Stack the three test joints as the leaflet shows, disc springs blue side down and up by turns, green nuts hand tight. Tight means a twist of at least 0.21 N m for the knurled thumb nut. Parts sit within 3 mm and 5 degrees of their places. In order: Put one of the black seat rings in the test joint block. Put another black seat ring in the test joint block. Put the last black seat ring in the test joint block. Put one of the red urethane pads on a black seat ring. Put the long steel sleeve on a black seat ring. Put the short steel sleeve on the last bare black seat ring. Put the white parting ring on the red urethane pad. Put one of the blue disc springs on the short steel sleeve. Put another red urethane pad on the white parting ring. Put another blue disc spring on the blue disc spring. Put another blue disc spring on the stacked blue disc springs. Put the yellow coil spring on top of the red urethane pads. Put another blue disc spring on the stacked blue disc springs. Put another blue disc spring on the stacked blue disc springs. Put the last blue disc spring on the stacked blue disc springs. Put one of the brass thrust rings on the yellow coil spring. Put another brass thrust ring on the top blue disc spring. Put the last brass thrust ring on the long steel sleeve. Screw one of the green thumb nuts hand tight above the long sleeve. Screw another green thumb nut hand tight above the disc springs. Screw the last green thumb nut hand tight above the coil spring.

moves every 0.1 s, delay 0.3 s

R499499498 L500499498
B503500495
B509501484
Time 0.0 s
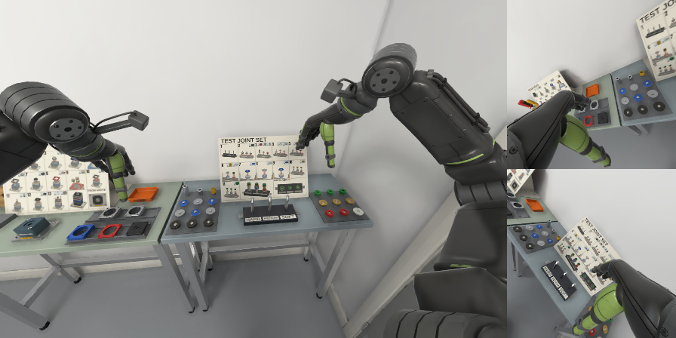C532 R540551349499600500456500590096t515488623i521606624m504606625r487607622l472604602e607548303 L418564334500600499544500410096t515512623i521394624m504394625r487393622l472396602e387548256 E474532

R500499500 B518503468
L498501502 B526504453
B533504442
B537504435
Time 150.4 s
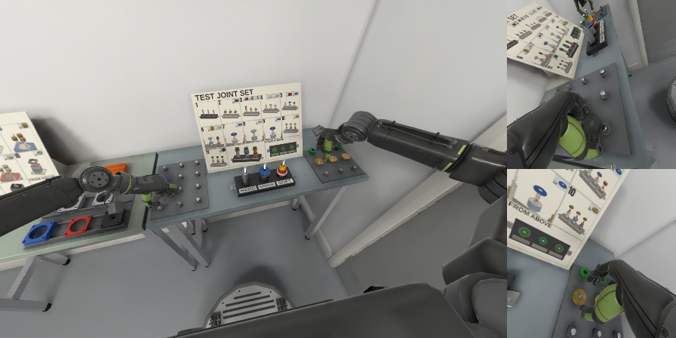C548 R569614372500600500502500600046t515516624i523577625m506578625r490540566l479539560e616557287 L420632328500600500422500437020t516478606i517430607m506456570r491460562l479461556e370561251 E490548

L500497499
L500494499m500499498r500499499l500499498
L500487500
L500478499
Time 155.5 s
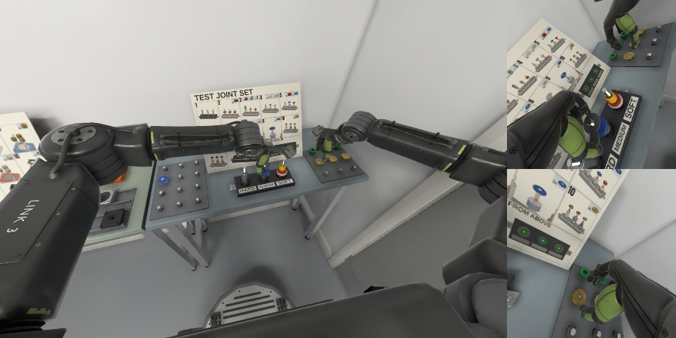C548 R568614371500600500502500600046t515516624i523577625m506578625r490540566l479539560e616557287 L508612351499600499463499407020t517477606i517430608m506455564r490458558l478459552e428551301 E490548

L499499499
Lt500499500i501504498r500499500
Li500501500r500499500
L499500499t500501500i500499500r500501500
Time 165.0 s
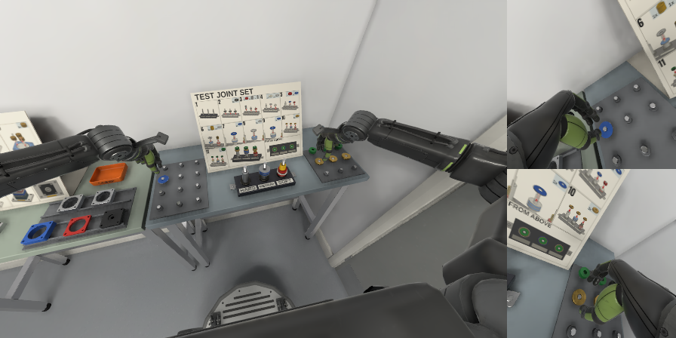C548 R569614372500600500502500600046t515516624i523577625m506578625r490540566l479539560e617557287 L413610349500600500533500406008t515469625i524447626m506446625r490460566l479461560e376548264 E490548

Lt499518500i500476500m500479500
Lt500521500i501474500m500474500
Li500481499m500482500
hold
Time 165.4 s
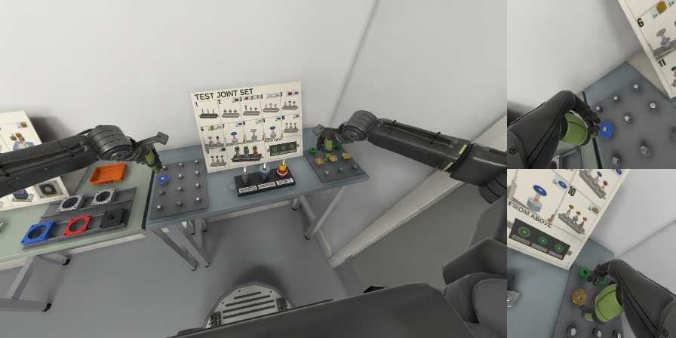C548 R569614372500600500502500600046t515516624i523577625m506578625r490540566l479539560e617557287 L413610349500600500533500406007t515466625i524445626m506443625r490460566l479461560e376548264 E490548

hold
hold
Lt500501500
L499503499
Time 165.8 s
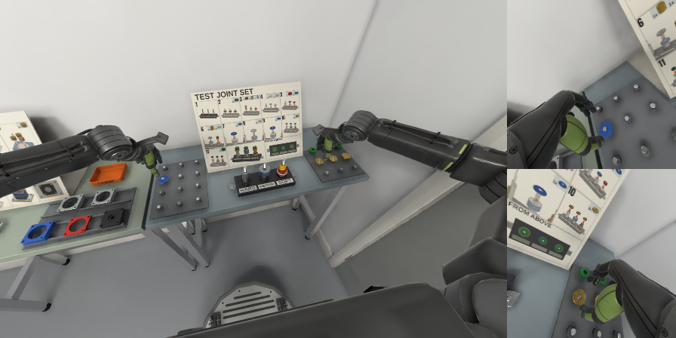C548 R569614372500600500502500600046t515516624i523577625m506578625r490540566l479539560e617557287 L413610349500600500533500406049t515485625i524421625m506421625r490460566l479461560e376548264 E490548

L497517499
L496531499
L497535499500501500500
L498530499
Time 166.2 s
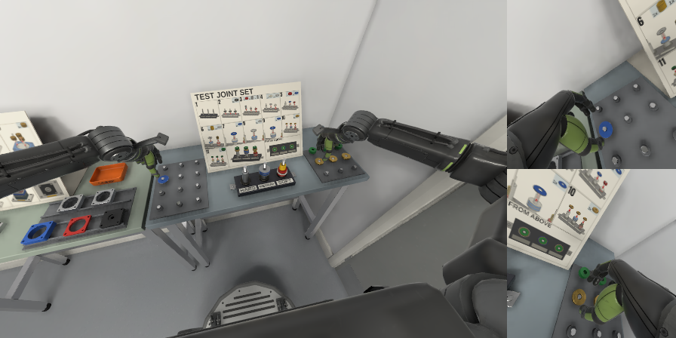C548 R569614372500600500502500600046t515516624i523577625m506578625r490540566l479539560e616557287 L412613349500600500533500406050t515486625i524421625m506421625r490460566l479461560e376549264 E490548

L499519499
L500508499
hold
hold
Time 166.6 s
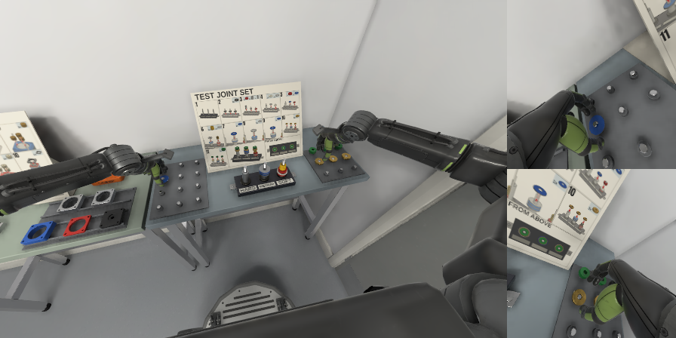C548 R569614372500600500502500600046t515516624i523577625m506578625r490540566l479539560e617557287 L411626349500600500532500405050t515486625i524421625m506421625r490460566l479461560e377555265 E490548

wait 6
Lt500495500i500505500m500505500
hold
L500499500t500495500i500505500m500505500
Lt500495500i500505500m500505500
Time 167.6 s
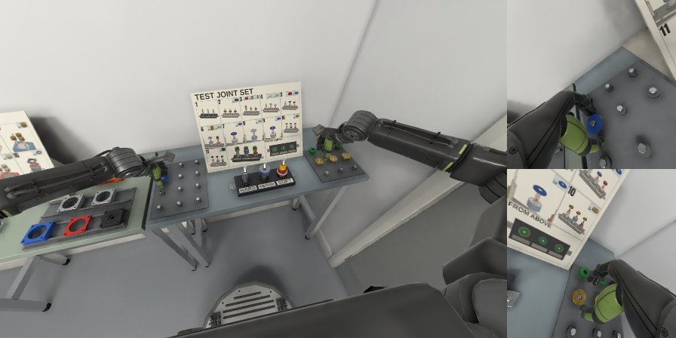C548 R569614372500600500502500600046t515516624i523577625m506578625r490540566l479539560e617557287 L411626349500600500532500405049t515485625i524422625m506422625r490460566l479461560e377555265 E490548

Lt500495500i500505500m500505500
L499500499i500505500m500505500
Lt500500499i499500500m500505500
Lt500497499i500501500m500501499r500500499l500500499
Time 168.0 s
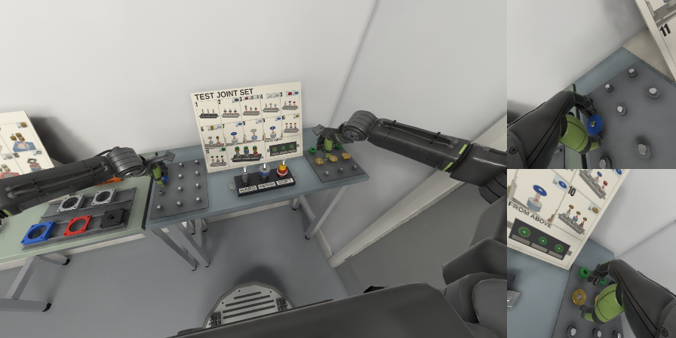C548 R569614372500600500502500600046t515516624i523577625m506578625r490540566l479539560e617557287 L411626350500600500532500405036t515479625i524428625m506428625r490460566l479461560e377555266 E490548

Lt500496499r500499498l500499498
Li500501500
L500499499r500499498l501499498
hold
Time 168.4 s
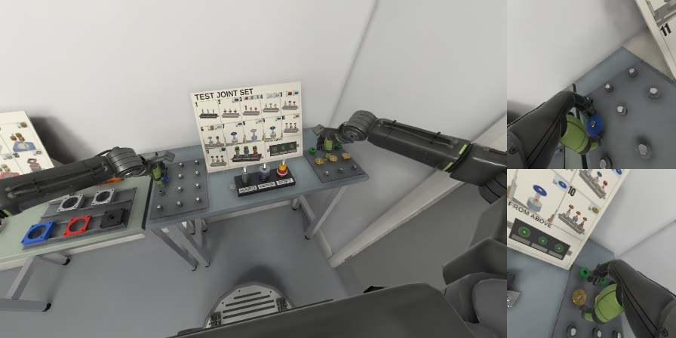C548 R569614372500600500502500600046t515516624i523577625m506578625r490540566l479539560e617557287 L411627350500600500532500405035t515479624i524429625m506430625r490460565l478461559e377555266 E490548

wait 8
L500487499e500491501
L500474499
L501460499
L505454499
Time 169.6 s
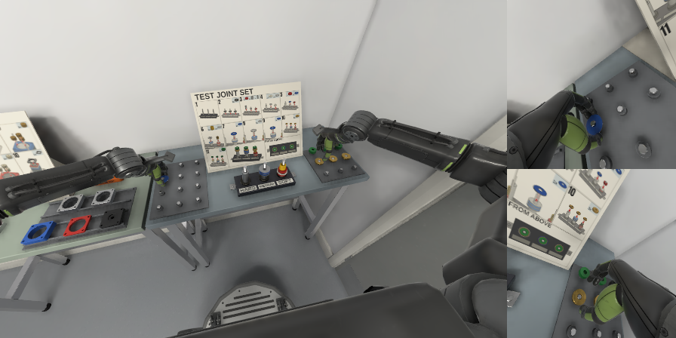C548 R569614372500600500502500600046t515516624i523577625m506578625r490540566l479539560e617557287 L411626350500600500532500405035t515479624i524429626m506429625r490459563l479460557e377554266 E490548

L520458499500501500500
L537467499500504500500e511483515
L549480500500508500500
L554489500500512500500
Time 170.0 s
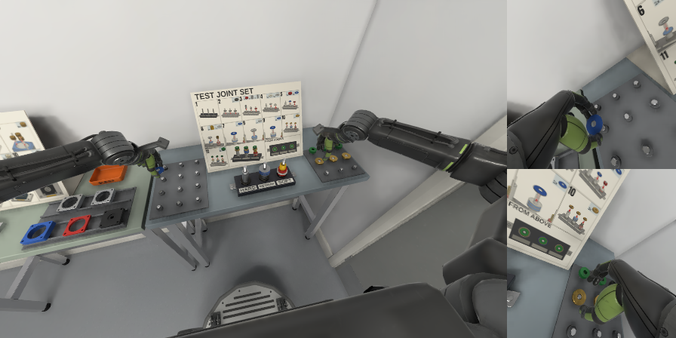C548 R569613372500600500502500600046t515516624i523577625m506578625r490540566l479539560e617557287 L413609350500600501532500405035t515479624i524429626m506429625r490459563l479460557e377547265 E490548

L556494500500514500500
L556494499500514500500
L556494499500514500500e525495526
L556494499500514500500e527492525
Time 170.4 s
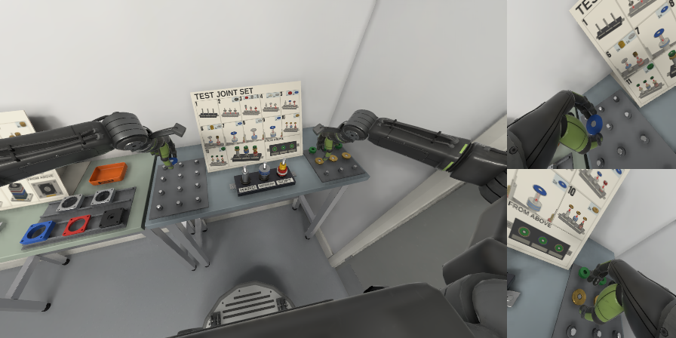C548 R569613372500600500502500600046t515516624i523577625m506578625r490540566l479539560e616557287 L434601350500600500519500402035t515479624i524429626m506429625r490459563l479460557e384543274 E490548

L556493500500514500500
L555494500500514500500
L555494499500514499500
L555494499500514499500e533498520
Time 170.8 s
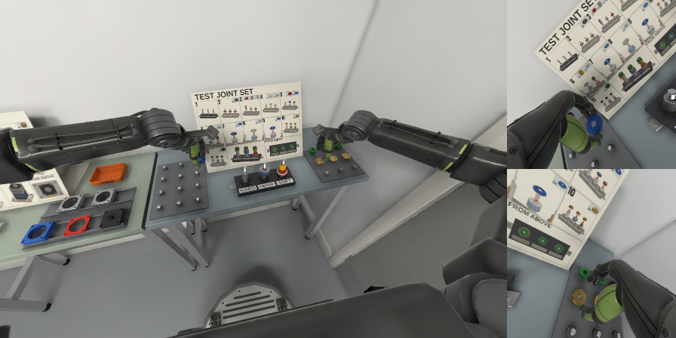C548 R569614372500600500502500600046t515516624i523577625m506578625r490540566l479539560e616557287 L459600350500600500498500400035t515479624i524429626m506429625r490459563l479460557e396541285 E490548

L555493499500514499500e536496519
R499500499 L555493500501513500500e539498518
R500508499 L554496500501510500500e540502516
R500517498 L550501499500507499500e541503514
